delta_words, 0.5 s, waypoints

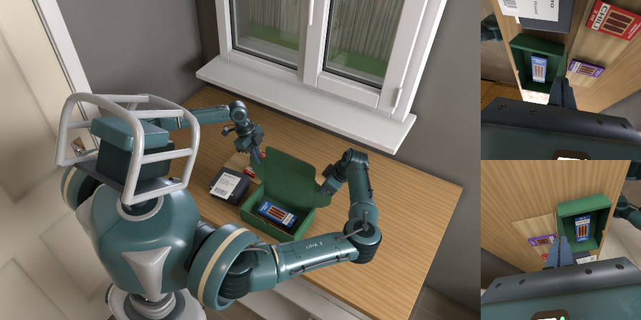R 230 1050 847, -31 92 23, -58 1 -82, 2. L 14 1053 1000, 30 93 -21, 58 -1 82, 2. Base. Camera 2021, -3 72 69, 100 5 0

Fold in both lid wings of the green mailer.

R left 7 down 1 near 7 cw 18 tipleft 1 close 1 L left 4 near 9 ccw 18 close 2 B500500500
